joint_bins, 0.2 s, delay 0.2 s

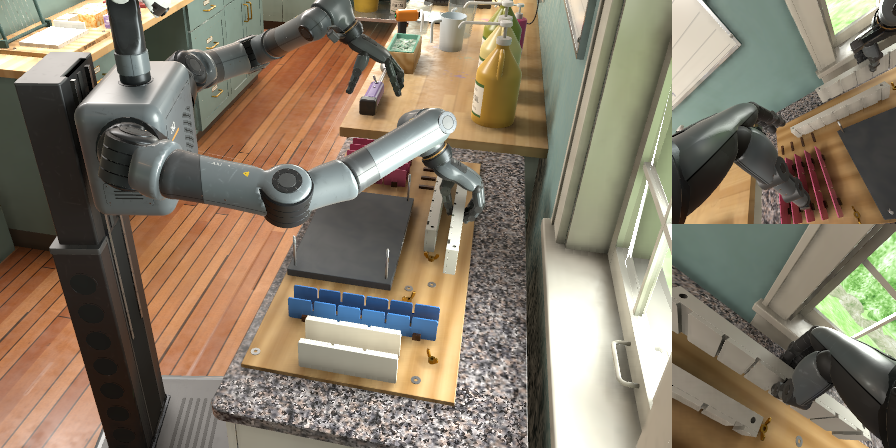R joints 75 28 -49 57 -140 78 -129, 731 -38 121, 0 0 -100, 98 -22 0, 18, tips 16 27 123, 25 61 124, 6 62 124, -14 62 121. L joints 41 73 -13 126 68 -93 49, 547 264 281, 0 0 -100, -100 0 0, 96, tips 17 13 122, 29 -106 123, 6 -107 125, -18 -107 121. Torso joints 687. Base. Camera 474 -1245 874, -1 84 -55, 100 2 0

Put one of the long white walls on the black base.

116 137 132 171 124 149 147 7 128 128 128 128 128 128 128 128 128 128 128 128 127 128 128 128 128 128 128 255 128 128 128 128 128 128 128 128 128 128 128 128 129 128 128 128
